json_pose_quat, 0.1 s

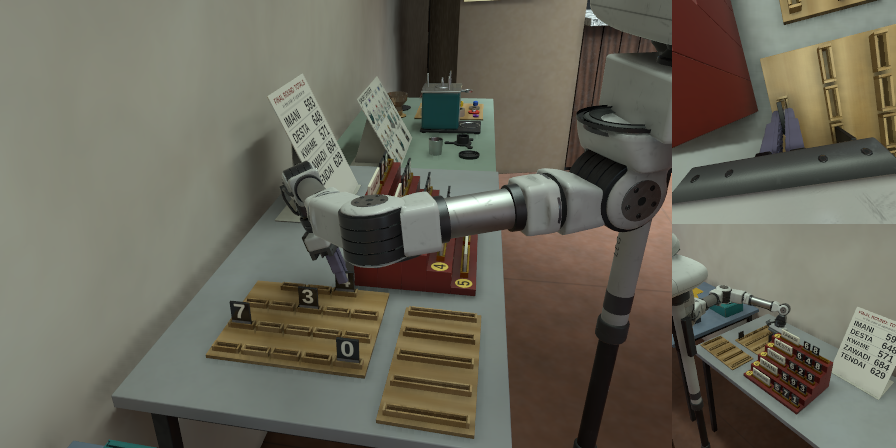R 648 -260 53, -33 8 -94, 23 97 1, 5. Base. Camera 627 780 664, 3 -90 -43, -100 -1 -4
{"arm": {"position": [0.648, -0.260, 0.053], "rotation": [0.172, -0.112, -0.979, -0.023], "gripper": 0.005}, "base": [0.000, 0.000, 0.000]}

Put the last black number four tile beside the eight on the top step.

{"arm": {"position": [0.648, -0.260, 0.065], "gripper": 0.000}}
